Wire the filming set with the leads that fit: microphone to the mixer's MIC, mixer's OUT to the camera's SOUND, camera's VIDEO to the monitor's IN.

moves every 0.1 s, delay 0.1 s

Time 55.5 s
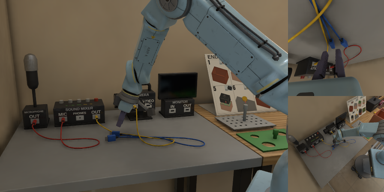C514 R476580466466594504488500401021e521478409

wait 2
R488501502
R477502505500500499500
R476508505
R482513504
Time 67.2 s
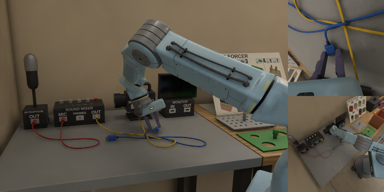C514 R507590481533593485406533495022e505506417

R501500501503511520500
R501500501503510519490
R501500500502506512490
R500499500500502504490
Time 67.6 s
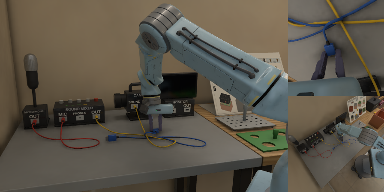C514 R508591481502599486401504512021e512497420

hold
hold
hold
R499500500500500500511
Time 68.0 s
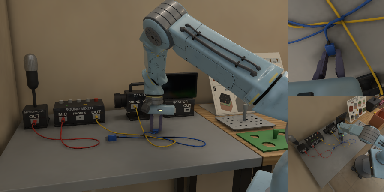C514 R508590481498599486401500514020e513495420

R498499500
R499490501
R501481503
R501477503
